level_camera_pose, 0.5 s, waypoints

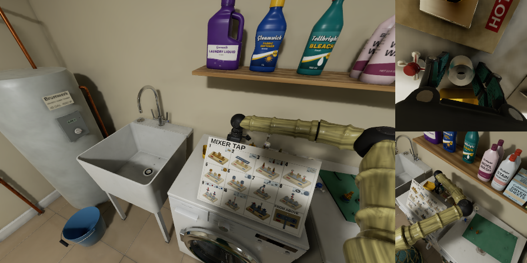R 224 604 649, 0 100 0, -35 0 -94, 63. Base. Camera 1478, 0 56 83, 100 0 0
R556651412500600500465500406063 B500500500

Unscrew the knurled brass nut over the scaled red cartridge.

R557631411500600500449500414063
